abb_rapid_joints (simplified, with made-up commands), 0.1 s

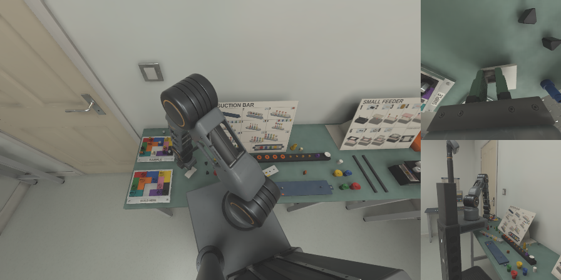R joints -30 40 128 -1 11 85, 349 164 40, 0 0 -100, -82 -57 0, 19. Torso joints 571. Base. Camera 7 146 785, 52 -16 -84, -30 -95 0
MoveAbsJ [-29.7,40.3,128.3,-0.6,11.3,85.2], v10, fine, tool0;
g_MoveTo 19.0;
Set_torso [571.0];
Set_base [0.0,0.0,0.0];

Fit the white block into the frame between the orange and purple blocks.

MoveAbsJ [-33.4,37.4,128.2,-0.4,14.3,76.9], v200, fine, tool0;
g_MoveTo 0.0;
